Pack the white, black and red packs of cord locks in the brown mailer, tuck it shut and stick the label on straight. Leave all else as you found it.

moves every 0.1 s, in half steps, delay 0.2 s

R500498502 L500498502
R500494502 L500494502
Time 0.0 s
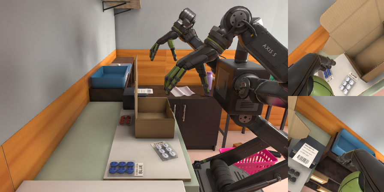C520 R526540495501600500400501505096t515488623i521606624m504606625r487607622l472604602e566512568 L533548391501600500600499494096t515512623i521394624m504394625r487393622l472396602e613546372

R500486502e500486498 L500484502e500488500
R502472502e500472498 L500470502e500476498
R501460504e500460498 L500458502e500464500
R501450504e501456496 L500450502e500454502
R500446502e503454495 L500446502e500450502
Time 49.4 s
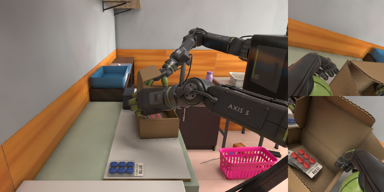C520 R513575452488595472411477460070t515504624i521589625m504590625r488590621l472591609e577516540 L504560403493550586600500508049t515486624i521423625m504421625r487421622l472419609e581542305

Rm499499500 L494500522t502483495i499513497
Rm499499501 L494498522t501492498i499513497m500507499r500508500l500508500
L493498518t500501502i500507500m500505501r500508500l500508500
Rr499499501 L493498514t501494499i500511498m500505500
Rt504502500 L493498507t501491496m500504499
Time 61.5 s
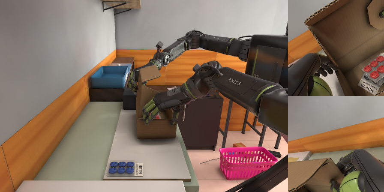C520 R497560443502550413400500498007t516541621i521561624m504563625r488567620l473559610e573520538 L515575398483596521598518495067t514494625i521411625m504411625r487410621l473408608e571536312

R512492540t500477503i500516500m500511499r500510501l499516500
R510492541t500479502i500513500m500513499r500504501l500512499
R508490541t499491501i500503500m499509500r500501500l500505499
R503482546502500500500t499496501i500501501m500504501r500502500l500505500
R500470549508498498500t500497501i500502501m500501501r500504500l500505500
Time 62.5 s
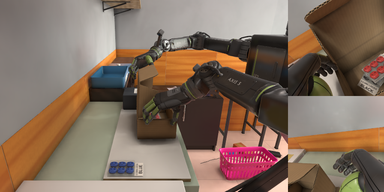C520 R499546458504564423400501496053t515513624i521580625m504581625r488581622l473583609e580515543 L515575398483596521598518495068t514494625i521410625m504411625r487410621l473408608e571536313

R497448466536496499500
R496460462536496499500
R497470456538496498500
R501480443538498498500e466438421
R504490428536498499500e465440409
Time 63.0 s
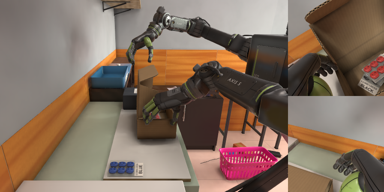C520 R498533449507586450400505494053t515513624i521581625m504581625r488581622l473583609e570499529 L515575398483596521598518495068t515494625i522410625m504411625r487410621l473408608e571536313

R504500420535496499500e464452403
R505506424531496500500e469464406
R505506452518498500500
hold
Lt500501500
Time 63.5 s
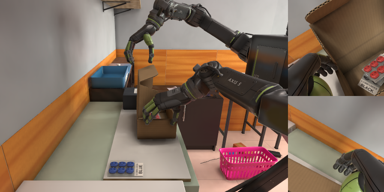C520 R498533433510597478401509493053t515513624i521581625m504581625r488581622l473583609e563488509 L515575398483596521598518495068t515494625i522410625m504411625r487410621l473408608e571536313

hold
R500498502
hold
R507508503498502500500
R516526509498504502500
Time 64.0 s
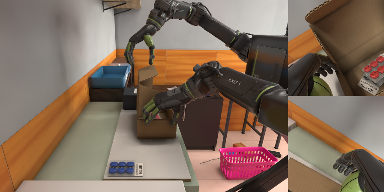C520 R498533431510598480401508493053t515513624i521581625m504581625r488581622l473583609e563487506 L515575398483596521598518495069t515494625i522410625m504411625r487410621l473408608e571536313

R531538512499504506500
R547540509498502513500
R554538505498502519500
R556538503498502523500
R549540502499500527500t499499500
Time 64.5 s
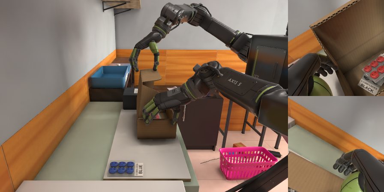C520 R504541433504598479400503496053t515513624i521581625m504581625r488581622l473583609e565488512 L515575398483596522598518495069t515495625i522410625m504411625r487410621l473408608e571536312

R542542504500500533500m500499500
R535544503499500537500
R529550500499500537500
R520552500498500531500
R510550500498500521500t500500501
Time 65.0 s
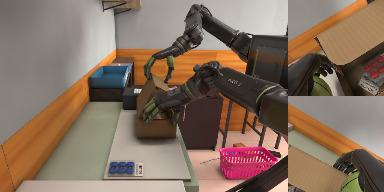C520 R515551433477595478403475496054t515513624i521581625m504582625r488582622l473583609e567489517 L515575398483596521598518495069t515495625i522410625m504411625r487410621l473408608e571536313

R502548500500500510500m500499500e475532489
R496544501500500500500r499500500e483520487
R496538501501500494500e488518492
R500532502502500491500i500499500l500497500
R509524502502502487500t501506499i500497500r501499500l500495500
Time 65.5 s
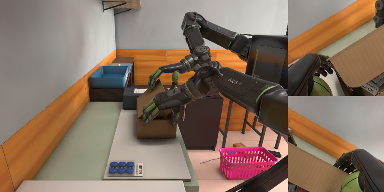C520 R517564433462590477408461496055t514511625i521581625m504581625r487582622l473583609e561498515 L515575398483596521598518495069t515495625i522410625m504411625r487410621l473408608e571536313

R515516503500502482500t501509499i500496500m500498500r501499500l500495500
R521512504501500475500m500496500
R525510503502500469500t500505499
R529512502503500467500t500502500m500495499r500499500
R527518503501500467500t500495500i500503500m500496499r500499500l500505500
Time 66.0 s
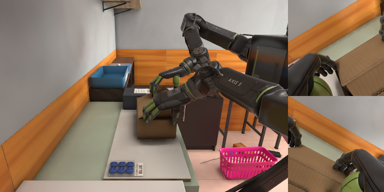C520 R521568433474594477404472496050t515516624i521578625m504585626r488583622l473578609e561498515 L515575398483596522598518495069t514495625i522410625m504411625r487410621l473408608e571536312

R521520502500500471500i500504500m499496499 L502502500499508496500
R513518502500500480500m499496500l500505500 L501492494499520496500
R506498501502500487500l500502500 L502472489499520496500t500501500i500501500m500499500
R500466498m500500501e512472498 L506446491e513466485
R480444492504500497500t500512500i500488500m500489500r500488500l500488500 L515436515501504506500t500489500i500512500m500512500r500512500l500514501e495466503
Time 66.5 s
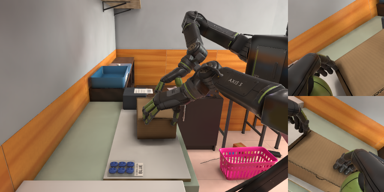C520 R527573434499598479400498496052t515514624i521581625m504580625r488582622l473583609e562496516 L515575398486596522598517489069t515495625i521410625m504411625r487410621l473408608e572535311

R450442486507500496500m500488500 L525444552503500514500i500513500m500512500
R424448479511500494500t500511500i500488500m500488500r500488500l500489500 L531468582502498520500t500490500i500512500m500512500r500512500l500511500
R407450474513500493500t500509500i500488500m500488500r500488500l500488500 L532492598501496526500t500490500i500512500m500512500r500512500l500510500
R407454472513500493500t500509500i500489500m500495500r500489500l500489500 L533506602502496530500t500491500i500510500m500511500r500511500l500504500e431522592
R420458475511500494500t500509500i500494500m500495500r500494500l500494500 L535508601502496532500t500490500i500505500m500505500r500505500l500504500
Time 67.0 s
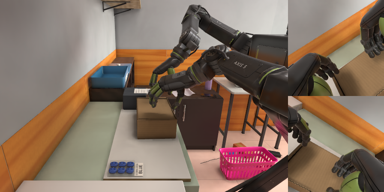C520 R515560430505599485400505496027t515525624i521567625m504566625r488568622l472570609e562489506 L520563409476594524595528485045t515484625i521425625m504424625r487424621l473423609e564532319

R446470484509500496500t500503500i500497500m500497500r500497500l500497500 L536510597502496532500t500496500i500503500m500503500r500503500l500503500
R478484494t500501500m500499500l500499500 L536512595504496532500t500500499i500501500m500501500
Rt500504499i500496499m501498499 L530514596504496532500t501495498i500504499m500503499e463532622
Rt500502500i500499500m500499500 L525518601503494534500t500499500i499500500m500501500e474530634
Rt500504499i500498499m500498500 L515520605503494536500t500495500i500502500m500501500e486532633
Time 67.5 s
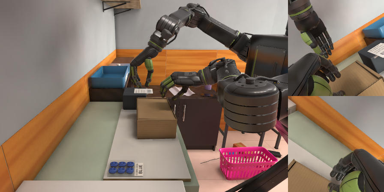C520 R500553425510599493401510496010t515534624i521558626m504560625r488559622l472561609e558489496 L528565435449582526584554491027t515475624i521433625m504433625r487433621l473430610e550540350

R500498500t500499500i500502500m500500501 L505524605504496538500t501491498i500504499m500502499
L489528598504496538500t500501500i500499500m500499500e517556603
L472530591503496536500t500504501e530576580
L459530580502496532500e539580560
Rm500500499 L456528566504498528500e538568547
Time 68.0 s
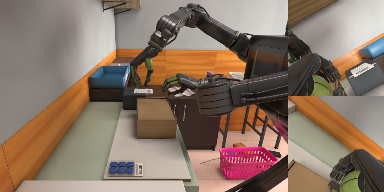C520 R500553426510599493401509496008t515535624i521558625m504559626r488559622l472561609e558489496 L527571462424560525561579497019t515469623i521436625m504435625r487433621l473431610e552554381

L468520543502500518500e529546531
L485510517502500508500
hold
hold
hold
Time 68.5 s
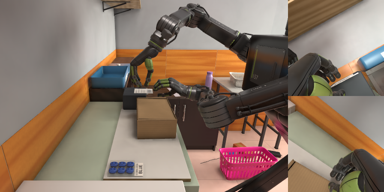C520 R500553426510599493401509496008t515535624i521558625m504559625r488559622l472561609e558489496 L519576475414545524547588500024t515473624i521434625m504433625r487433621l473431610e558564389

hold
hold
L501498496
hold
hold
hold
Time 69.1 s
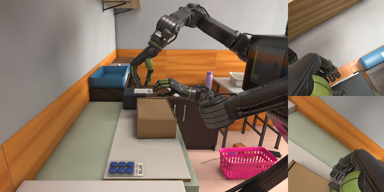C520 R500553426510599493400509496008t515535624i521558625m504559625r488559622l472561609e558489496 L519576475414546524547588500024t515473624i521434625m504433625r487433621l473431610e558564388

L482496504e504508499
L465496507t500494500i500504500m500505500r500505500l500505500e508514500
L465496507e509514502
L475496505t500495500i500504500m500505500r500505500l500506500e507510503
L488496502t500495500i500504500m500505500r500505500l500506500e504506501
L498498498t500496500i500504500m500505500r500505500l500506500
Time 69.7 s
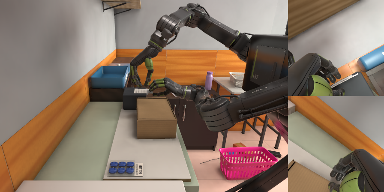C520 R500553426510599493400509496008t515535624i521558625m504559625r488559622l472561609e558489496 L513576477414546524547588500016t515468624i521437625m504438625r487437621l473435610e559567388

Lt500495500i500504500m500505500r500505500l500506500
Lt500495500i500505500m500505500r500505500l500506500
Lt500495500i500505500m500505500r500505500l500505499
Lt499500500i500505500m500500499r500501500
L500496498i500505500m500500499
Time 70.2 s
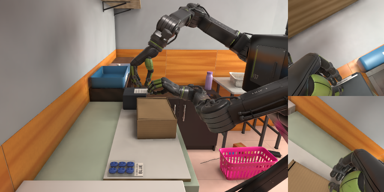C520 R500553426510599493400509496008t515535624i521558625m504559625r488559622l472561609e558489496 L511575477414545524547588500003t515462625i521443625m504444626r487444622l472445610e560567388

L500490498t500493498i500502499m500503499r501502499l500503500e504508499
L500480498t502483495i500504498m500506499e508516498
L498472498t503477491i499507496m500507498r501503499e508516498
L498466498t503480491i499510495m501506497
L502462500t502481492i499513494m501507496
